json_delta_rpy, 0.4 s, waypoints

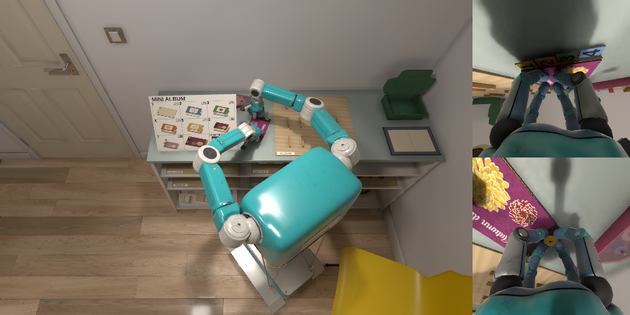R 591 -253 24, -1 -2 -100, 64 -77 1, 17, tips 0 -15 122, 14 0 121, 0 15 122, -16 0 123. L 489 -182 29, 24 -58 -78, 51 76 -41, 12, tips 0 13 123, 13 0 123, 0 -13 123, -12 0 123. Base. Camera -200 444 1327, 42 -29 -86, -59 -81 -1

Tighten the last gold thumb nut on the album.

{"right": {"position": {"x": 0.0, "y": 0.0, "z": 2.0}, "rotation": {"roll": 0.1, "pitch": 0.0, "yaw": -0.5}, "grip": 0.27, "thumb": {"thumb_x": 0.0, "thumb_y": -11.8, "thumb_z": 0.1}, "index": {"index_x": 11.6, "index_y": 0.0, "index_z": 1.1}, "middle": {"middle_x": 0.0, "middle_y": 11.7, "middle_z": 0.1}, "ring": {"ring_x": -12.1, "ring_y": 0.0, "ring_z": 0.1}}, "left": {"position": {"x": -1.7, "y": -0.3, "z": -3.5}, "rotation": {"roll": 0.3, "pitch": 0.1, "yaw": -0.1}, "grip": 0.11, "thumb": {"thumb_x": 0.0, "thumb_y": 2.4, "thumb_z": 1.2}, "index": {"index_x": 8.0, "index_y": 0.0, "index_z": 4.0}, "middle": {"middle_x": 0.0, "middle_y": -0.7, "middle_z": 0.6}, "ring": {"ring_x": -0.3, "ring_y": 0.0, "ring_z": 0.1}}, "base": {"forward": -0.3, "left": 0.0, "turn_left": 0.0}}
